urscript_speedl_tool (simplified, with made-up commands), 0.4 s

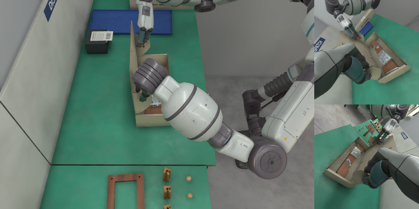R -71 794 951, -25 97 0, 3 0 -100, 11, tips 22 37 152, 30 56 152, 6 80 153. L -60 792 638, -23 97 -1, 4 0 -100, 11, tips 22 -37 152, 29 -57 152, 6 -80 153. Base. Camera 1790, 0 80 59, 100 0 0

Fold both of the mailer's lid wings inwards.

right: speedl(in_tool([0.058, 0.001, 0.011, 0.01, -0.46, 0.00]), a=5)
right: rq_move(255)
right: set_thumb([0.002, 0.005, 0.001])
right: set_index([0.000, 0.000, 0.000])
right: set_middle([0.000, -0.006, 0.001])
left: speedl(in_tool([0.057, 0.000, 0.013, 0.02, -0.45, -0.01]), a=5)
left: rq_move(255)
left: set_thumb([0.000, -0.012, -0.003])
left: set_index([0.000, 0.005, -0.002])
left: set_middle([0.000, 0.009, 0.000])
set_base([0.000, 0.000, 0.000])
